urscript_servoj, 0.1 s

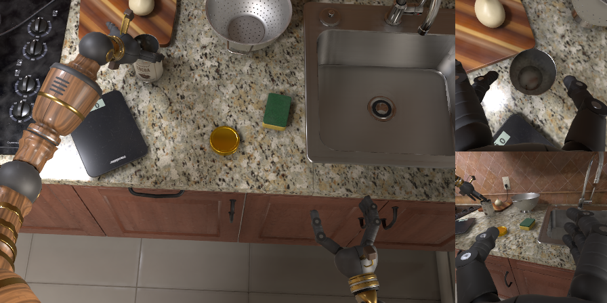R joints 30 -3 64 85 -59 4, 735 -7 199, 50 86 0, 86 -50 0, 100, tips 0 -59 145, 23 58 147, 0 58 147, -23 58 147. L joints 34 41 58 -146 60 -91, 696 657 138, 58 21 -79, 34 -94 0, 101, tips 0 60 145, 23 -99 132, 0 -58 147, -23 -99 132. Torso joints 908. Camera 283 -82 1379, 28 27 -92, 73 -68 2
servoj([0.5161, -0.0533, 1.1121, 1.4914, -1.0213, 0.0645]) # right
rq_move(53) # right
set_thumb([0.000, -0.059, 0.145]) # right
set_index([0.023, 0.058, 0.147]) # right
set_middle([0.000, 0.058, 0.147]) # right
set_ring([-0.023, 0.058, 0.147]) # right
servoj([0.5909, 0.7184, 1.0141, -2.5460, 1.0505, -1.5864]) # left
rq_move(52) # left
set_thumb([0.000, 0.060, 0.145]) # left
set_index([0.023, -0.099, 0.132]) # left
set_middle([0.000, -0.058, 0.147]) # left
set_ring([-0.023, -0.099, 0.132]) # left
set_torso([0.908])

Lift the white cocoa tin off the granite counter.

servoj([0.5149, -0.0534, 1.1145, 1.4912, -1.0221, 0.0651]) # right
set_thumb([0.000, -0.060, 0.145]) # right
servoj([0.6270, 0.6872, 0.9205, -2.5650, 0.9930, -1.6283]) # left
rq_move(76) # left
set_thumb([0.000, 0.050, 0.145]) # left
set_index([0.023, -0.102, 0.129]) # left
set_middle([0.000, -0.048, 0.147]) # left
set_ring([-0.023, -0.102, 0.129]) # left
